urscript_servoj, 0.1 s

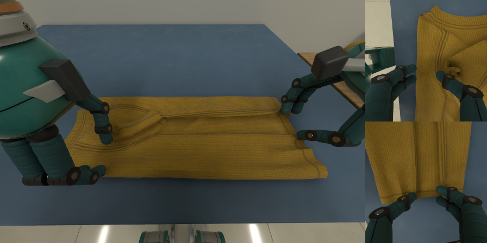R joints 55 70 -66 138 60 -81 80, 312 -218 44, 14 1 -99, 99 0 14, 37, tips 0 -27 146, 12 26 146, -12 26 146. L joints 57 50 -63 133 -106 97 92, 249 130 48, -14 1 -99, 99 1 -14, 36, tips 0 27 146, 12 -26 147, -12 -26 147. Torso joints 483. Base. Head 0 55. Camera 180 0 228, 57 0 -82, 0 -100 0
servoj([0.9592, 1.2231, -1.1455, 2.4038, 1.0538, -1.4223, 1.4048]) # right
rq_move(181) # right
set_thumb([0.000, -0.027, 0.146]) # right
set_index([0.012, 0.026, 0.146]) # right
set_middle([-0.012, 0.026, 0.146]) # right
servoj([1.0019, 0.8643, -1.1066, 2.3291, -1.8507, 1.6880, 1.6019]) # left
rq_move(182) # left
set_thumb([0.000, 0.027, 0.146]) # left
set_index([0.012, -0.026, 0.147]) # left
set_middle([-0.012, -0.026, 0.147]) # left
set_torso([0.483])
set_base([0.000, 0.000, 0.0000])
set_head([-0.0004, 0.9595])

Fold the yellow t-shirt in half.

servoj([0.9747, 1.2320, -1.1325, 2.4127, 1.0983, -1.4345, 1.4029]) # right
set_thumb([0.000, -0.028, 0.146]) # right
set_middle([-0.012, 0.027, 0.147]) # right
servoj([1.0140, 0.8710, -1.0921, 2.3475, -1.8247, 1.6997, 1.6166]) # left
